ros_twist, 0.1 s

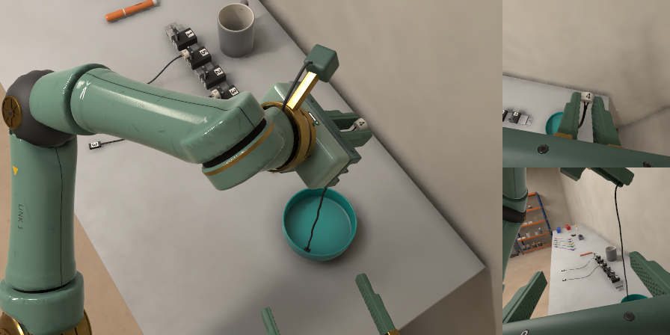R 425 66 387, 23 97 -7, 97 -22 1, 110. L 555 194 484, 79 0 -62, 0 -100 0, 16. Camera 255 -32 1088, 26 37 -89, 84 -54 2

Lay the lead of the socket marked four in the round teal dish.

right_twist: {linear: {x: 0.000, y: 0.000, z: 0.000}, angular: {x: 0.00, y: 0.00, z: 0.00}}
right_gripper: {position: 0.110}
left_twist: {linear: {x: 0.089, y: 0.064, z: -0.033}, angular: {x: 0.00, y: 0.00, z: 0.00}}
left_gripper: {position: 0.009}
